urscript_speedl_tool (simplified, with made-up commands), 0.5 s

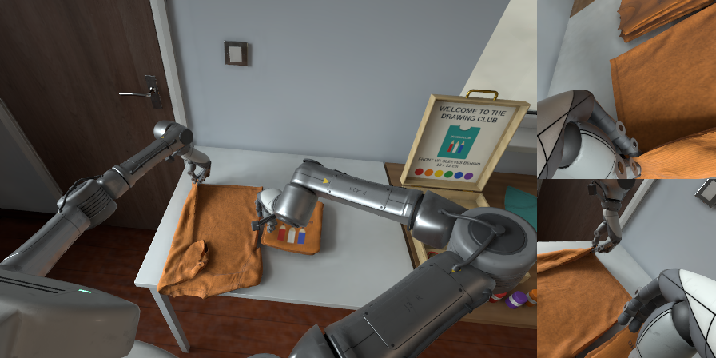R 18 671 524, -3 100 8, -33 -9 94, 41, tips 14 22 134, 25 79 136, 6 80 135, -11 80 131. L -242 811 818, -19 98 -4, -96 -19 -21, 0, tips 17 -43 134, 27 -54 136, 6 -55 136, -11 -51 132. Base. Camera 863, 3 70 72, 100 -4 0

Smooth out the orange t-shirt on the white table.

right: speedl(in_tool([-0.001, 0.000, 0.000, 0.00, 0.00, 0.00]), a=5)
right: rq_move(153)
right: set_thumb([0.000, 0.000, 0.000])
right: set_index([0.000, 0.000, 0.000])
right: set_middle([0.000, 0.000, 0.000])
right: set_ring([0.000, 0.000, 0.000])
left: speedl(in_tool([0.007, -0.041, 0.012, -0.19, 0.00, 0.00]), a=5)
left: rq_move(255)
left: set_thumb([0.000, 0.000, 0.000])
left: set_index([0.000, 0.000, 0.000])
left: set_middle([0.000, 0.000, 0.000])
left: set_ring([0.000, 0.000, 0.000])
set_base([0.000, 0.000, 0.000])
